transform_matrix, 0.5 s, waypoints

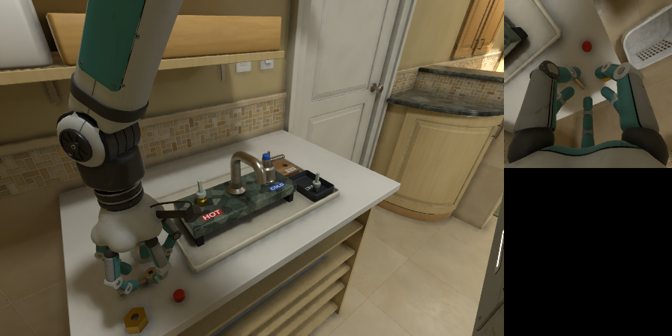R 543 274 97, 0 0 -100, 11 99 0, 48, tips 0 -32 146, 30 -10 147, 18 26 147, -19 26 147, -31 -10 147. Base. Camera 205 346 469, 61 -61 -51, -71 -71 0
matrix: -0.994 0.109 0.002 0.543 0.109 0.994 0.000 0.274 -0.002 0.001 -1.000 0.097; gripper: 0.048; thumb: 0.000 -0.032 0.146; index: 0.030 -0.010 0.147; middle: 0.018 0.026 0.147; ring: -0.019 0.026 0.147; little: -0.031 -0.010 0.147
base: 0.000 0.000 0.000

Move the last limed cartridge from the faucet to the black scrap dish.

matrix: -0.755 0.656 -0.002 0.596 0.656 0.755 -0.004 0.161 -0.001 -0.004 -1.000 0.167; ring: -0.020 0.026 0.147; little: -0.031 -0.011 0.147
